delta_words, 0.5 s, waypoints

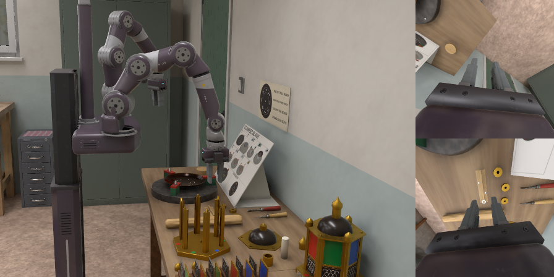R 41 514 1605, 1 100 1, 96 -1 29, 30. L -239 312 2190, 7 100 7, -66 -1 75, 34. Base. Camera 1470, 1 22 98, 100 -3 0

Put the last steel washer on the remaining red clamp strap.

R right 5 down 27 near 61 cw 4 L near 1 tipaway 0
